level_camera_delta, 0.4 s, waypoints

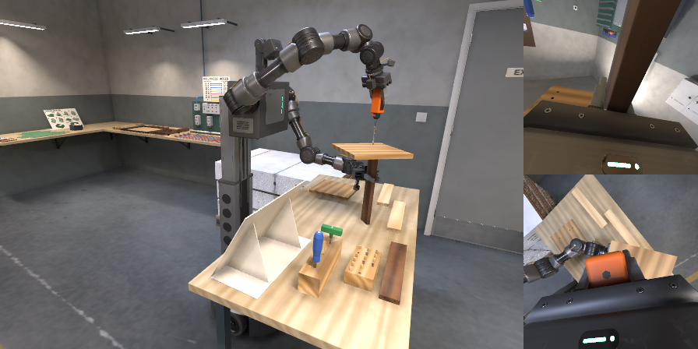R 512 70 1288, 36 90 24, 55 0 -83, 42. L 512 407 1223, 12 -3 -99, 99 1 12, 17. Base. Camera 636, 0 30 95, 100 -1 0

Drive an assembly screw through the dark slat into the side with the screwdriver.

R499513500500500500490 L499499501499500502484 B500500500
